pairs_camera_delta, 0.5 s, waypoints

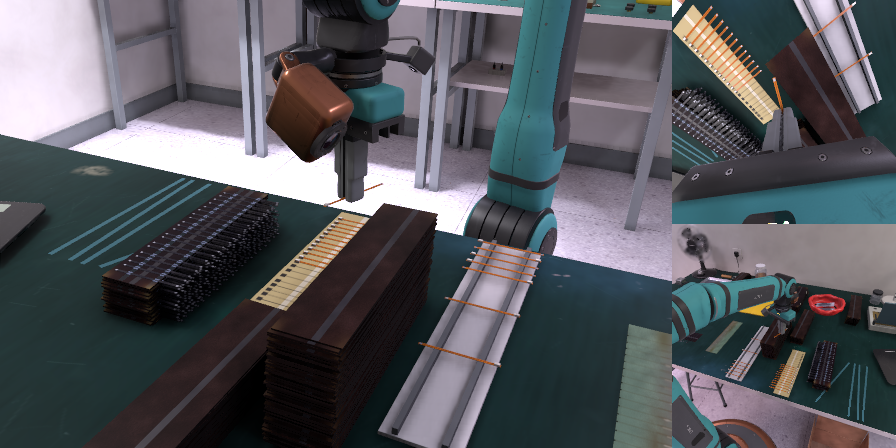R 16 -40 748, 0 89 46, 67 34 -66, 2. Camera 470, 1 -88 -47

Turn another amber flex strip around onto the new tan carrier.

position x=-48 y=+52 z=+99 rotation rx=+0.2 ry=+47.2 rz=+25.6 grip=-2
